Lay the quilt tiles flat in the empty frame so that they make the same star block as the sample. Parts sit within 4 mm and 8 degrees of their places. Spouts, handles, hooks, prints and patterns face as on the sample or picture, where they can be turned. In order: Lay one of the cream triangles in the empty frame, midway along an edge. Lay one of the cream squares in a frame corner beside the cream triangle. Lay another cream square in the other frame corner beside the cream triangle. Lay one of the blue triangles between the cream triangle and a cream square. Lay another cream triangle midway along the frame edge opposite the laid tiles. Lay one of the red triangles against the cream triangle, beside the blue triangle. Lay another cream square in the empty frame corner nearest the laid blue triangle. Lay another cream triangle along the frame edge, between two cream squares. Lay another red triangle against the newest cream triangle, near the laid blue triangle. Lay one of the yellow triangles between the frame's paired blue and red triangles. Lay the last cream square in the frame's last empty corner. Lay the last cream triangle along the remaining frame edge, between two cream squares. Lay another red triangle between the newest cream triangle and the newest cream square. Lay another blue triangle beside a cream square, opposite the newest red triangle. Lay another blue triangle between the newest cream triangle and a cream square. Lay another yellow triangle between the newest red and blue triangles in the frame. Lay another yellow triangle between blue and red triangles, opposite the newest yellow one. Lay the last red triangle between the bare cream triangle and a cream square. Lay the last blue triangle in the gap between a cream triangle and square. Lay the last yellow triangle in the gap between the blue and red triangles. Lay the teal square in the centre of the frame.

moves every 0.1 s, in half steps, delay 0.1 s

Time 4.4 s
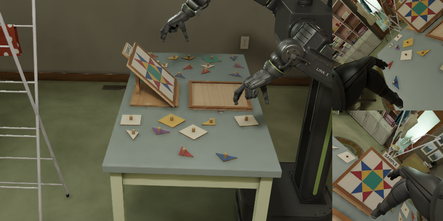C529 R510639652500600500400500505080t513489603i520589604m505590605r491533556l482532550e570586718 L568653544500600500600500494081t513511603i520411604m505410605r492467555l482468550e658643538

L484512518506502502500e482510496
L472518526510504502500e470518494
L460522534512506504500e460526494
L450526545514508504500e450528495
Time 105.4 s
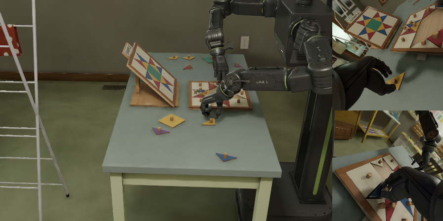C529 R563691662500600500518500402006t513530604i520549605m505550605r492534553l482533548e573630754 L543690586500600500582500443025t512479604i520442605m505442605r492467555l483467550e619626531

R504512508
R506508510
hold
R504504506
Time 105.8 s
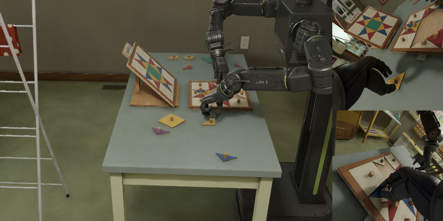C529 R564693663500600500519500402006t513530604i520549605m505550605r492534553l482533548e573631755 L543690586500600500582500443025t512479604i520442605m505442605r492467555l483467550e619626531

R504504504
hold
hold
R502502502t499502500
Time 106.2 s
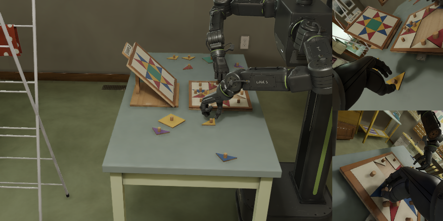C529 R564693664500600500519500402006t513530604i520549605m505550605r492534553l482533548e574631756 L543690586500600500582500443025t512479604i520442605m505442605r492467555l483467550e619626531

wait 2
R502504502t500501500
Rt501500500i500499500m500499500
Rt500499500i500501500m500501500
Rt500498500i500502500m500502500
R502500502t500497500i500503500m500503500
R502494502t500497500i500504500m500503500
R502478502t500493500i500506500m500506500r500500501l500500501e500480504
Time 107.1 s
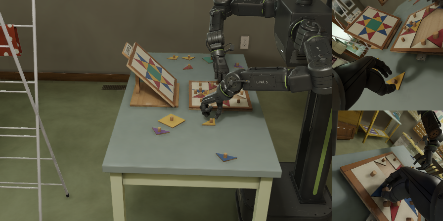C529 R564693664500600500519500402011t512528605i520552605m505552605r492534553l482533548e574631756 L543690586500600500582500443025t512479604i520442605m505442605r492467555l483467550e619626531

R504464504e502472508
R510460518500492502500t500495500r500500502
R520464536500484500500i500502500l500500501
R537476562500470500500l500499501
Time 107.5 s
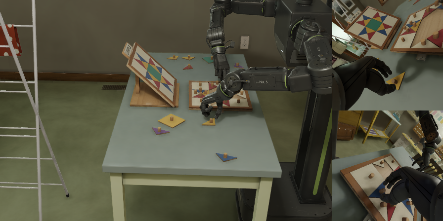C529 R565688665500600500520500402022t512522605i520557605m505557605r492534555l482533549e575627758 L543690586500600500582500443025t512479604i520442605m505442605r492467555l483467550e619625531

R549488585500460500500
R563496605500450500500
R571500619500442500500e575498575
R571502621500440500500
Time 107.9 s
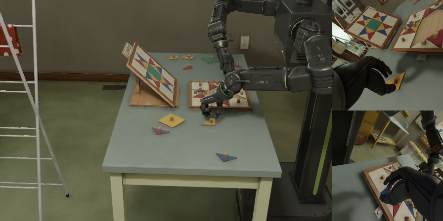C529 R572686678499600500541500409024t512521605i520558605m505557605r492534555l482533550e585628768 L543690586500600500582500443025t512479604i520442605m505442605r492467555l483467550e619625531

R567504613500442498500
R557510595500450498500
R545518574502460498500
R531524550502472498500
